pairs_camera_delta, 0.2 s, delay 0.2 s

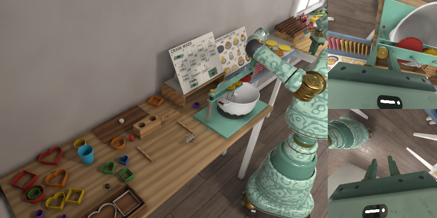R 1001 -386 1730, -1 77 64, 3 -64 77, 31. L 581 -282 1667, 0 76 65, -73 44 -52, 29. Base. Camera 1943, 0 -76 -65

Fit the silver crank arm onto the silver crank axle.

R: position x=+0 y=+0 z=+0 | L: position x=-1 y=-3 z=-4 rotation rx=-0.3 ry=+0.0 rz=+0.2 grip=+19 | base forward=+0 left=+0 turn_left=+0.0
